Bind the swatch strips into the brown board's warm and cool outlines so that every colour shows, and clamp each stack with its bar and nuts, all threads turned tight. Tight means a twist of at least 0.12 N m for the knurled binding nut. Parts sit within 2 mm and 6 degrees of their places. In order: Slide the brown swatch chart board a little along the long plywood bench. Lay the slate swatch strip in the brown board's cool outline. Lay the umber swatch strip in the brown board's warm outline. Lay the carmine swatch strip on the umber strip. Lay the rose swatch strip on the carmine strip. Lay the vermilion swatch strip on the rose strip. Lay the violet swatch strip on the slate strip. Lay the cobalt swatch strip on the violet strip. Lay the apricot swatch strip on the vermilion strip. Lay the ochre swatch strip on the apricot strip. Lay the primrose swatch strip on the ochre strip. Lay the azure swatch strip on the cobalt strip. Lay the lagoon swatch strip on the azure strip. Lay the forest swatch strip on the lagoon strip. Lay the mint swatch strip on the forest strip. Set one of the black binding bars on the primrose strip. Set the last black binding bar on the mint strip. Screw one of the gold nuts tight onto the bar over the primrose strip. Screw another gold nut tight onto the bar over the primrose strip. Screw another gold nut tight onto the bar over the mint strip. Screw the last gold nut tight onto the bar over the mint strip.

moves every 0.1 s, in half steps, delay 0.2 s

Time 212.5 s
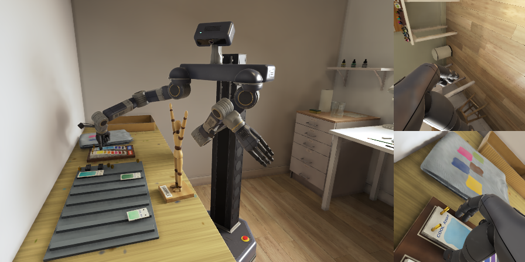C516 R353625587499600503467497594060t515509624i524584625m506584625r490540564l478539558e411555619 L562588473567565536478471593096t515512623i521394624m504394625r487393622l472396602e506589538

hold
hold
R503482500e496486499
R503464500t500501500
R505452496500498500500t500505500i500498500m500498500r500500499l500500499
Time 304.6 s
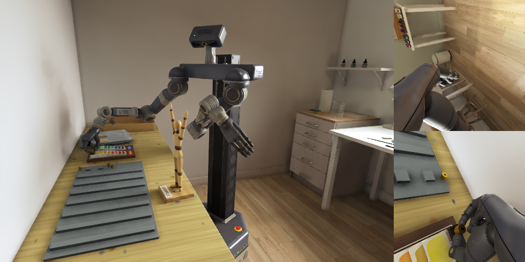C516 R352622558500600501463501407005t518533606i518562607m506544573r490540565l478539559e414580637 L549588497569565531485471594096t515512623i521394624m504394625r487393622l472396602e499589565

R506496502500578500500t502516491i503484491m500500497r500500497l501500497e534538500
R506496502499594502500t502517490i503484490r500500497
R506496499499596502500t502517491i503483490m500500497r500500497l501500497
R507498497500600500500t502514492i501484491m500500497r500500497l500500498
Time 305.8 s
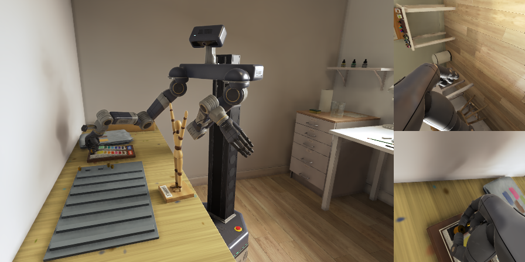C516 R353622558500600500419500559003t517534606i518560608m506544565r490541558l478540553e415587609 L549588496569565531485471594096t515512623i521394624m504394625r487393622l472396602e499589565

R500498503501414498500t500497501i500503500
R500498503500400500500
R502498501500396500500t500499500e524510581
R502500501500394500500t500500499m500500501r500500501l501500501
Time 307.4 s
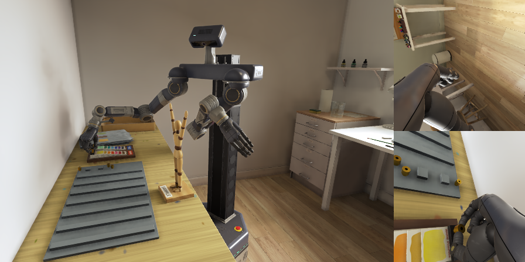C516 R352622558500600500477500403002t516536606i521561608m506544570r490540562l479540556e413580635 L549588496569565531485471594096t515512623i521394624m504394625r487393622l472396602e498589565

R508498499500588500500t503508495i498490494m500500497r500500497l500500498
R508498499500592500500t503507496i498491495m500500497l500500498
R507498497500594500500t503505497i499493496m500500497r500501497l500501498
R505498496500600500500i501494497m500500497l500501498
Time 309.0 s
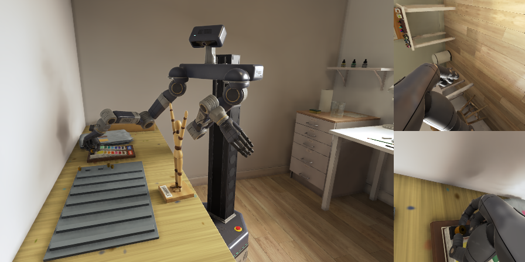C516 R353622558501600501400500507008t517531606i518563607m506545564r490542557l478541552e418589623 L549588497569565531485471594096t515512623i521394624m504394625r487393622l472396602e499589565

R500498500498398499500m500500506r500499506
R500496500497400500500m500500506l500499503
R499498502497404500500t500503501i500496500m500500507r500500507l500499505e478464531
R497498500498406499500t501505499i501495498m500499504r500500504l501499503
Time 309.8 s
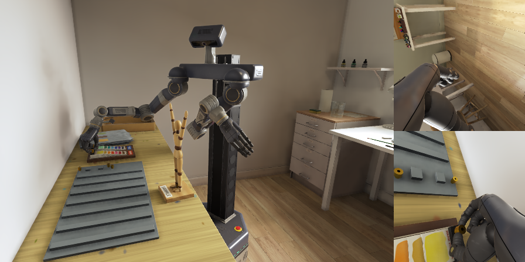C516 R353622558500600500466500406004t518533606i518560608m506544574r490540566l479539559e414582635 L549588496569565531485471594096t515512623i521394624m504394625r487393622l472396602e499589565

R504496501502594501500t501513493i502488493m500500497
R504496501502598501500t502512494i501488494m500500497r500500497l501500498
R506496499500602500500t501511495i498490495m500500497l500500498
R503496500500606500500t501509495i501490495m500500497r499500497l500500498
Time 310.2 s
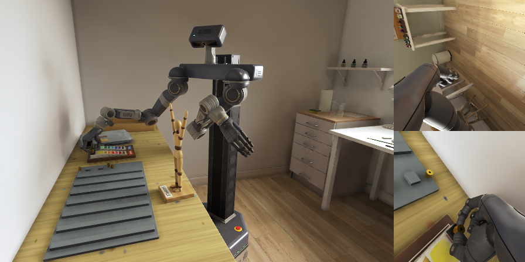C516 R353622558501600500415501448002t518534606i519560608m506544570r491540562l480539556e421589633 L549588497569565531485471594096t515512623i521394624m504394625r487393622l472396602e499589565

R501498498502608501500t501508496i501492496m500500497r499500497l500500498
R501498498502608501500t501506497i501494497m500500497l500501498e470484418
R501496498502606501500t501505498i501495498m500500497r500501497l500501498
R501496498503584502500t501503499i501497499m500500499r500500499l500500499
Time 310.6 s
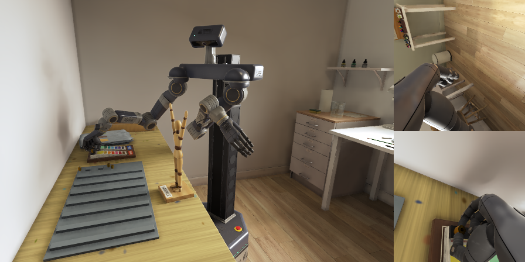C516 R354622558501600499403501525003t517534606i518560608m506544566r490540559l479539553e418590618 L549588497569565531485471594096t515512623i521394624m504394625r487393622l472396602e499589565

R501496498503542502500t500501500i500499500m500500502r500500501l500499501
R501496498502490501500t500499500i500501500
R500496500500440500500t500497500i499503500e511514554
R500498503498408499500i500503499
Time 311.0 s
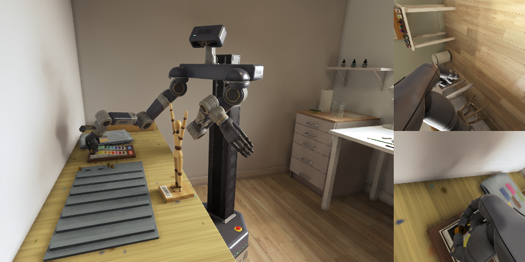C516 R354622557500600500416500554004t516533607i518560608m506543566r490540559l478539553e415588609 L549588496569565531485471594096t515512623i521394624m504394625r487393622l472396602e499589565

R500498503500396500500
R502498501500396500500t501499500e522506577
R502498501500396500500
R499498502500396500500i500501501m500500503r500500502l501500502
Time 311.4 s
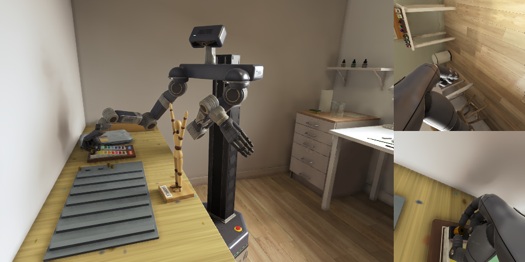C516 R353622558501600500401501484008t517530606i518563607m506544567r490540559l478539554e421591626 L549588497569565531485471594096t515512623i521394624m504394625r487393622l472396602e499589565

R499498502497400500500i499501500m500500505l501500503
R500498500498404499500t500504500i500498500m500500507r500500506l500500506
R500498500500406500500t501508497i501493497m500500503r500500504l500500503
R498496499497412500500t500504500i501496500m500500503r500500504l500500503e459456493
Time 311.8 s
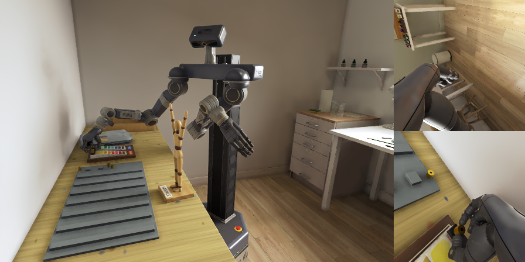C516 R353622558500600501440501420008t518530607i518563608m506543571r490540562l479539557e419587635 L549588497569565531485471594096t515512623i521394624m504394625r487393622l472396602e499589565

R500496497497444500500t500507496i501493496m500500499r500501500l501501500
Rt501514493i502487493m500500497r500500497l501501498
Rt501517490i503485490r500500497
Rt502515491i503487492m500500497r500500497l501500497
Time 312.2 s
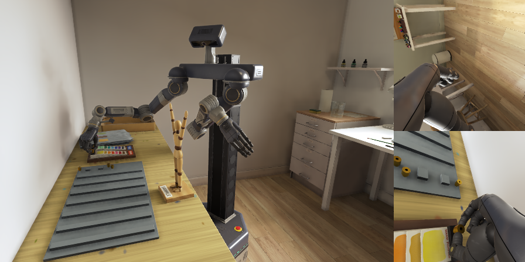C516 R353622558500600500478500403002t518534606i518560607m506543572r490541564l479539558e413581634 L549588496569565531485471594096t515512623i521394624m504394625r487393622l472396602e499589565

R503496500500506500500t501514492i502487493m500500497r500500497l500500498
R504498501501540498500t501512493i501488494m500500497l500500498
R507498500501574498500t501510495i500490496m500500497r500500497l500500498
R507498500500592500500t501509495i502492496m500500497l500501498
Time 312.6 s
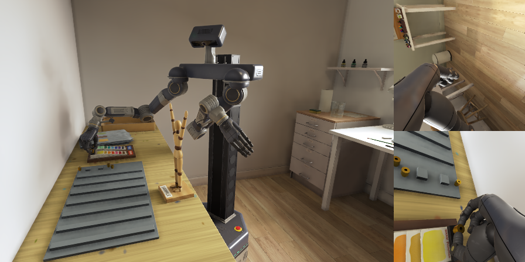C516 R353622558500600500466500406002t518535606i518560607m507543568r490540561l479540555e415582635 L549588496569565531485471594096t515512623i521394624m504394625r487393622l472396602e499589565

R508498499500596500500t501508496i501493496m500500497r500501497l500501498
R507500497500598500500t501506497i501494497m500500497l500501498
R507500497502602501500t502505497m500501498l500501498e502518452
R507498497502606501500i501495498r500501499
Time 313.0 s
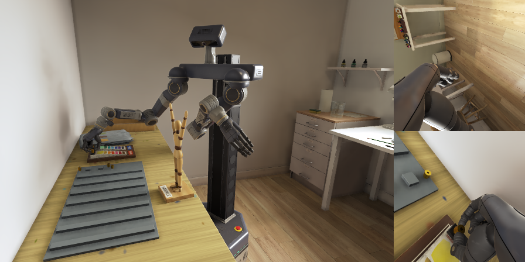C516 R353622558501600500413501451002t517535606i518560607m507543564r490541558l478541553e421590632 L549588497569565531485471594096t515512623i521394624m504394625r487393622l472396602e499589565

R505498496502606501500m500501499l500501499
R505498496502606501500t501505498m500501499r499501499e470484415
R503498495502606501500t501504498i501496498
R503498495502578501500t500502499i500498499
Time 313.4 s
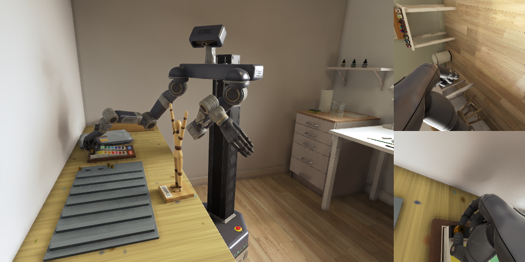C516 R354622558501600500404501528003t517534606i518560608m507545563r490542557l478542551e417590618 L549588497569565531485471595096t515512623i521394624m504394625r487393622l472396602e499589565

Rt501500500i500501500m500499501r501500500
R503498500500478500500t501498500i500501500
R502498501500430500500t501496501i500502500e515516562
R502498504500404500500t500497501
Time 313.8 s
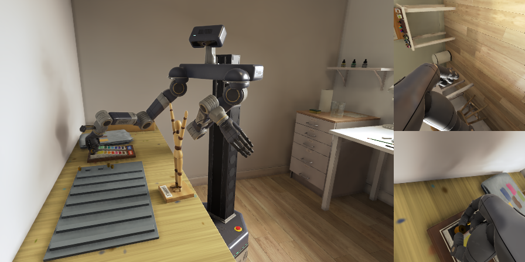C516 R354622557500600500414500551004t517534606i518562608m507544563r491542556l478542551e415588611 L549588496569565531485471594096t515512623i521394624m504394625r487393622l472396602e499589565

R502498504500396500500t500498500
R502498501500396500500e517502573
R500498500500396500500i500501500m500500503r499499502l500499501
R499498502500398500500m500500505r499500503
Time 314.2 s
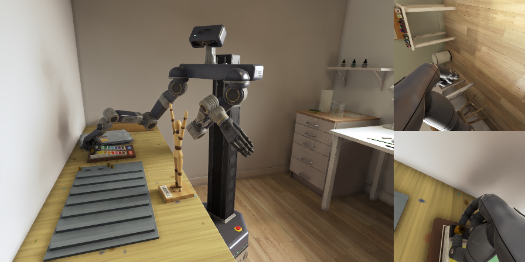C516 R354622557501600500405501469008t517531606i518563608m507544564r491542556l478542551e421591628 L549588497569565531485471594096t515512623i521394624m504394625r487393622l472396602e499589565

R499500502500402500500r499500503
R500498500498406499500t500502500i500498500m500500508r500499508l501498508
R500498500498406499500t501509496i501491496m500500505r500499505l501498506
R500496500497430500500t500503499i500498499m500500505r500499506l501499506e466464496
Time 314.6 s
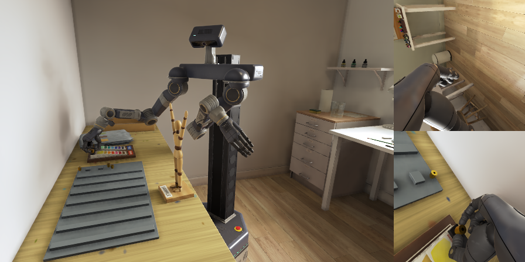C516 R353622558500600501450501413007t518532606i518563608m507544571r490541562l478540556e418585636 L549588497569565531485471594096t515512623i521394624m504394625r487393622l472396602e499589565

R500496500497500500500t501509496i502491496m499500500r500500501l500500501
R504496501500564500500t502515493i503486492m500500497r500500497l500500498
R506496502500592500500t502517491i503484491r500500497l501500497
R506498499500598500500t502516491m500500497r500500497
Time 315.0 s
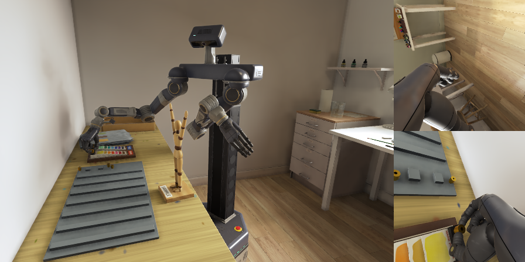C516 R353622558500600500441500419002t518535606i520561607m506544571r490540563l478539558e417584637 L549588497569565531485471594096t515512623i521394624m504394625r487393622l472396602e499589565

R506498499500600500500t502514492i501485492m500500497r500500497l501501498
R504498498500604500500t502512493i501487493m500500497l501501498e499518446
R504498498502606501500t502510494i501489494m500500497r500500497l500500498
R504498498502606501500t502509495i502490495m500500497r500501497l500500498
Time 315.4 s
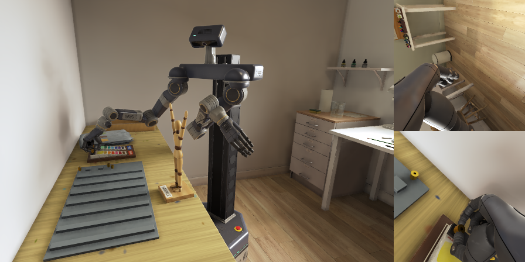C516 R354622558501600500402501482002t517535606i519560608m506544568r490540560l479540555e420590630 L549588497569565531485471594096t515512623i521394624m504394625r487393622l472396602e499589565

R502498497500608500500t502508496i501492496m500500497l500500498e470482410
R502498497502604501500t501506497i500494497
R502496497502570501500t501503499i500498499m500500501r500499500l501500500
R501496498502524501500t500499500i500501500r500499501l500500501
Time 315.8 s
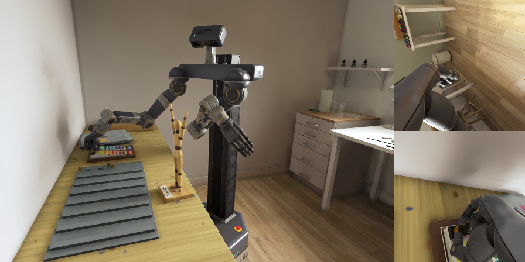C516 R354622558500600499413500549003t517534606i519560608m506544565r490541558l479540553e415588612 L549588497569565531485471595096t515512623i521394624m504394625r487393622l472396602e499589565

R502498501501468498500t500498500i500502500
R500498503501422498500t500497500i500503500r500500501e515516569
R500498503500402500500
R502498501500396500500e523510582
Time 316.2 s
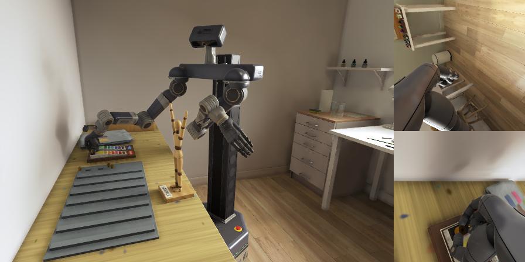C516 R354622557501600500403500524006t517532606i518563608m506544566r490540559l479540554e416589616 L549588496569565531485471594096t515512623i521394624m504394625r487393622l472396602e499589565

R502498501500396500500
R502498501500396500500m500500503r500500502l500500502
R500498500498398499500m500500505e493476551
R499498502498402499500i500499500m500500508r500500506l500499506
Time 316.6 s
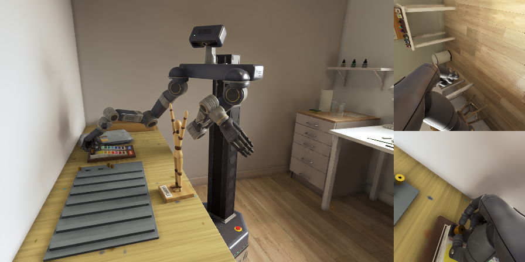C516 R354622558500600501410501456008t517531606i518564608m506544567r490540560l479540554e420589632 L549588497569565531485471594096t515512623i521394624m504394625r487393622l472396602e499589565

R499498502498406499500t501502500i500497499m500500505
R500498500498406499500t501510496i501490495m500500501r500500502l501500502
R501496498497422500500t501503499i500497499m500500501r500500501l501500501
R501496498499460502500t501510495i502490495m500500498r500500499l500501498
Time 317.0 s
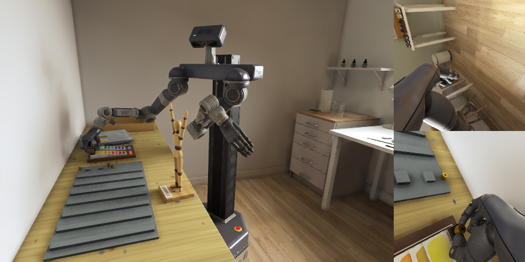C516 R353622558501600501461501408004t518534606i518561607m506544573r490540565l478539559e415582636 L549588497569565531485471594096t515512623i521394624m504394625r487393622l472396602e499589565

Rt502515492i503485492m500500497r500500497l500500497
Ri503485491l501500497
Rt502515492m500500497r500500497l501501498
R503498500500518500500t502512493i502487493m500500497r500500497l501501498
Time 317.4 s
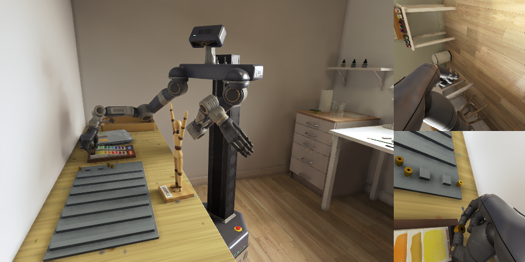C516 R353622557500600500478500402002t517535606i519561608m506544570r491540562l479539556e413580635 L549588497569565531485471594096t515512623i521394624m504394625r487393622l472396602e499589565

R506498499500554500500t501511494i501488494m500500497l500500498e531534505
R506500499500584500500t502509495i501490495m500500497r499500497l500500498
R506500499500596500500t502508496i501491495m500500497r499500497l500500498
R506498499500598500500t502507496i502492496m500500497l500501498
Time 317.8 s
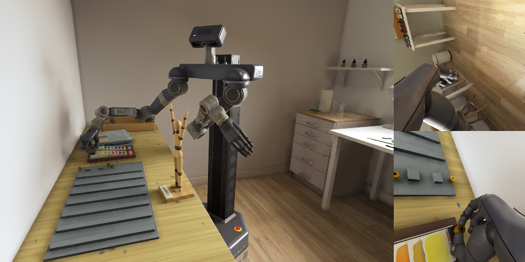C516 R353622558500600500438500422002t517535606i518560608m506544567r490540559l479540554e418585635 L549588497569565531485471594096t515512623i521394624m504394625r487393622l472396602e499589565

R506498499500600500500t502506497i501493496m500500497r500501498l500501498
R504498498502604501500i501494497m500501498
R505498496502606501500i500494497l500501499e485504431
R505498496500606503500m500501499r500502499
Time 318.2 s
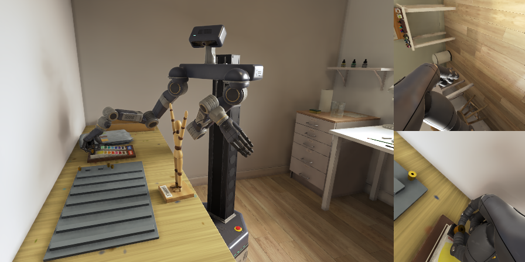C516 R354622558501600500403501476003t517534606i519560607m506544563r490541557l478541552e421592627 L549588497569565531485471594096t515512623i521394624m504394625r487393622l472396602e499589565

R504498498502606501500t501505498
R502498497502600501500t501504498i501496498r500501500e471470413
R502498497502560501500t500501499i500499499r500499500
R504496498502512501500t500499500i500501500
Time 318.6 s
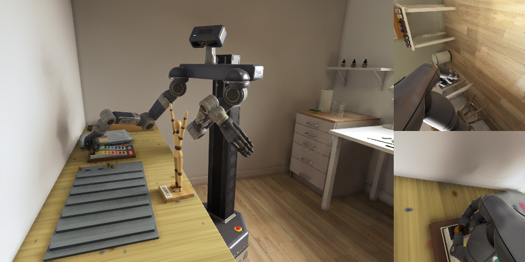C516 R354622557500600500417500556003t517534606i518561608m506545563r490542556l478542551e416588610 L549588496569565531485471594096t515512623i521394624m504394625r487393622l472396602e499589565

R502498501500458500500t501497501i500502500r500499500
R500498503500416500500t501497500i500502500
R502498501500400500500t500498501e523518582
R502498501500396500500t500499500m500499502r500500502l500499501
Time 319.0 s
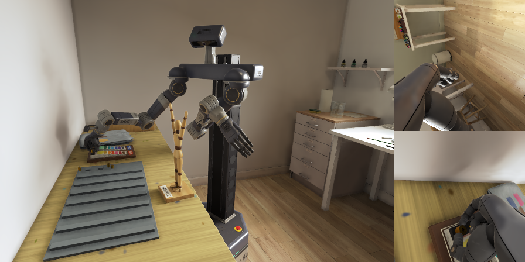C516 R354622557500600500404501529007t517532606i518562608m506545563r490541556l478542551e418590616 L549588496569565531485471594096t515512623i521394624m504394625r487393622l472396602e499589565

R502498501500396500500t500499500m500499506r500500504l500498504
R500498500500396500500t500499500m500500507r500499503l500499504e504488560
R499498502500400500500m500500506r500499506
R498498503498404499500t500502500i500498500m500500507r500499507l501499505
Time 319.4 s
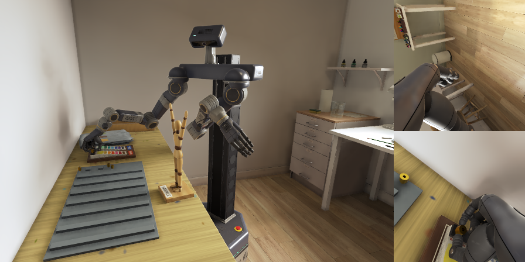C516 R354622557501600501412501452008t517531606i518563608m506544567r490541560l478540554e421591631 L549588497569565531485471594096t515512623i521394624m504394625r487393622l472396602e499589565

R499498502498406499500t500504499i500496499m500499504r500500505
R500496500497406500500t500501500i500498500m500500503r500500503
R501496498497454500500t501504498i501495498r500501500
R503496500500532500500t501511495i502489494m500500498r500500498l500500498e510508510
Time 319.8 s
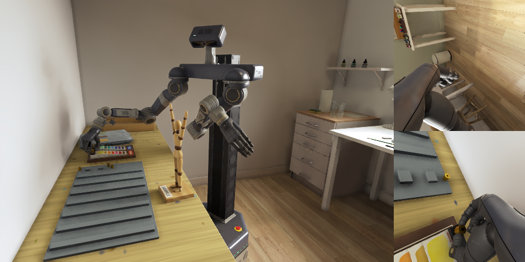C516 R353622557500600501465501406005t517533606i518561608m506543573r490540566l479539559e415583634 L549588497569565531485471594096t515512623i521394624m504394625r487393622l472396602e499589565

R503498502500582500500t502515492i503486492m500500497r500500497l501500497
R504496501499594502500
R504498501500596500500t502514493m500500497r500500497l501501497
R506498499500602500500t502513494i501488494m500500497r500500497
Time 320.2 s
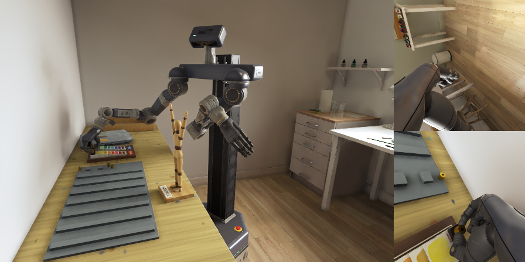C516 R353622558501600500423500437002t517534605i520560607m506544571r491540563l479539556e420588635 L549588497569565531485471594096t515512623i521394624m504394625r487393622l472396602e498589565

R506498499502606501500t502511495i500489495m500500497l500500498e494512442
R504498498502606501500t502510495i499490495m500500497r500500497l500500498
R502498497502606501500t502508496i499491496m500500497l500500498
R502498497502606501500t502507496i500493496m500500497r500501497l500501498e469476409
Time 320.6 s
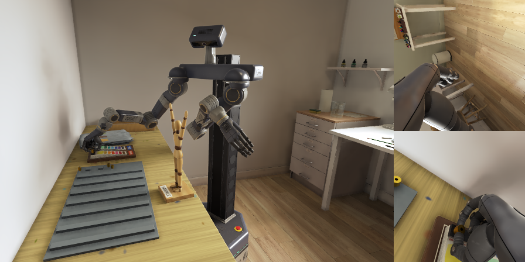C516 R354622557500600499400501510002t517534606i518560608m506544567r491540560l479540554e419591624 L549588497569565531485471594096t515512623i521394624m504394625r487393622l472396602e498589565

R504498498502592501500t502504498i501496498m500500499r500500499l500500499
R503498500503552500500t501501500i501499500m500500501r500500501l500500501
R503496500501502498500t500499500i500501500m500500502
R502498501500448500500t500498501i500503500
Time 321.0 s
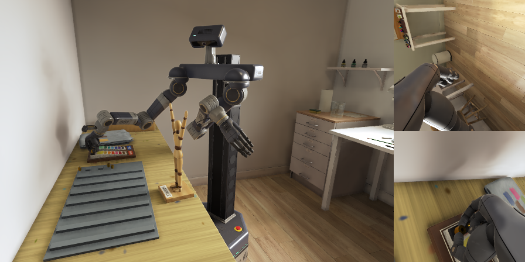C516 R354622557500600500418500558003t517534606i518560608m507544565r491540558l479540553e415587609 L549588496569565531485471594096t515512623i521394624m504394625r487393622l472396602e499589565

R500500503500410500500t500497501e522520577
R502498504501398498500i500502500
R503498502500396500500t500498500e520508578
R502500501500396500500t500500499m500500502r500500502l500500501
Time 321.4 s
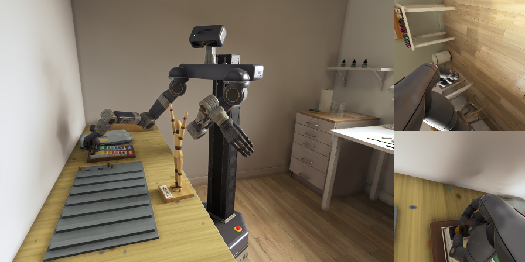C516 R354622557501600500400501506007t517531607i518563608m506544567r491540560l479540554e419591622 L549588497569565531485471594096t515512623i521394624m504394625r487393622l472396602e499589565

R500498500500396500500t500500499m500500504l500500502
R498496499498400499500m500500505
R499498502497404500500t501504500i500496500m500500506r499500505l500499505e476464530
R499498502497404500500t501506498i500494497m500500503r499500504l500499503
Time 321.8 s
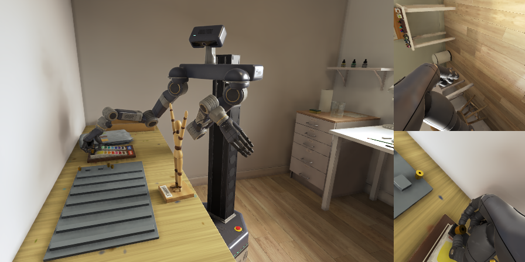C516 R354622557501600501424501435008t517531606i518563608m506544570r491540561l479540555e420588634 L549588497569565531485471594096t515512623i521394624m504394625r487393622l472396602e498589565

R499498502498408499500t501503500i500497500m500500502r499500504l500499503
R501496498498438499500t501504498i501494497m500500499r500501500
R501494498497474500500t501509495i502489494m500500497r500501497l501501498
Rt501514492i503485491r500500497
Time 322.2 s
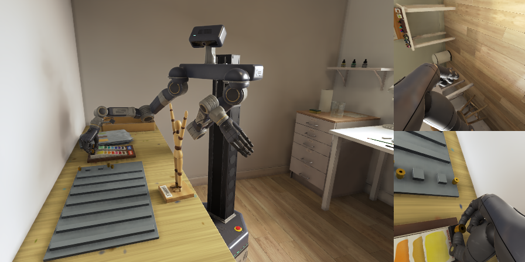C516 R353622557500600500476500403004t518534606i518561608m507543574r490540566l478539559e413581634 L549588496569565531485471594096t515512623i521394624m504394625r487393622l472396602e499589565

R503496500500500500500t500512493i503487492m500500497r500500497
R503496500500502500500t500511494i503487493m500500497r500500497l501500498
R504496501501530498500t500510495i502488494m500500497l500500498
R506498499501568498500t500508496i500490495m500500497r500500497l500500498
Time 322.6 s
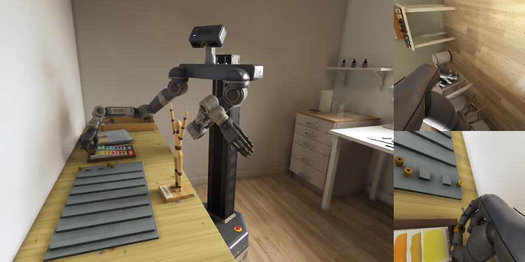C516 R353622557500600500478500402002t518535606i520561608m507543570r490541562l479540556e413581634 L549588497569565531485471594096t515512623i521394624m504394625r487393622l472396602e499589565

R507498500502588501500i500491495m500500497r500501497l500500498
R504498501502592501500t502506497i500493496m500500497l500501498
R504498501500592500500i501493497m500500497r500501497l500501498e516526477
R506498499500594500500t503504498i501494497l500501498
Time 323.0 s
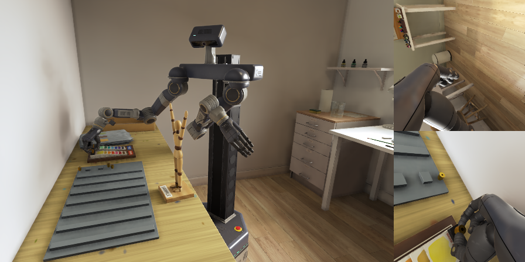C516 R354622557501600501428501431002t516534606i518560608m507544566r490541559l479540554e419587635 L549588497569565531485471594096t515512623i521394624m504394625r487393622l472396602e499589565

R506498499502598501500t502504498i501495497m500501498r500501498l500501498
R506498499502598501500t502503499i501496498e485502435
R503498500502572501500t501502499i500498499
Rt499500500i500499500m500499501r500499501l500499501
